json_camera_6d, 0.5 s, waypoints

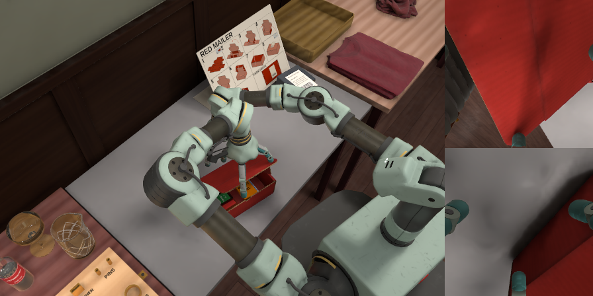R -23 10 1352, -11 66 75, 58 65 -49, 110, tips 0 -63 146, 54 31 146, -55 32 147. L 70 65 1142, 14 62 77, -80 -39 46, 142, tips 0 82 147, 71 -41 147, -71 -41 147. Base. Camera 1185, 0 -59 -81
{"right": {"position": [-0.023, 0.010, 1.352], "rotation": [0.806, -0.383, 0.451, 0.582, 0.651, -0.488], "gripper": 0.110, "thumb": [0.000, -0.063, 0.146], "index": [0.054, 0.031, 0.146], "middle": [-0.055, 0.032, 0.147]}, "left": {"position": [0.070, 0.065, 1.142], "rotation": [-0.585, 0.684, -0.437, -0.798, -0.390, 0.459], "gripper": 0.142, "thumb": [0.000, 0.082, 0.147], "index": [0.071, -0.041, 0.147], "middle": [-0.071, -0.041, 0.147]}, "base": [0.000, 0.000, 0.000]}

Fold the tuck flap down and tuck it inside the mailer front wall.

{"right": {"position": [-0.031, 0.040, 1.358], "rotation": [0.804, -0.388, 0.451, 0.585, 0.652, -0.482], "gripper": 0.110, "thumb": [0.000, -0.063, 0.146], "index": [0.055, 0.031, 0.146], "middle": [-0.055, 0.032, 0.146]}, "left": {"position": [0.070, 0.065, 1.142], "rotation": [-0.586, 0.682, -0.438, -0.798, -0.391, 0.459], "gripper": 0.142, "thumb": [0.000, 0.082, 0.147], "index": [0.071, -0.041, 0.147], "middle": [-0.069, -0.041, 0.147]}, "base": [0.000, 0.000, 0.000]}
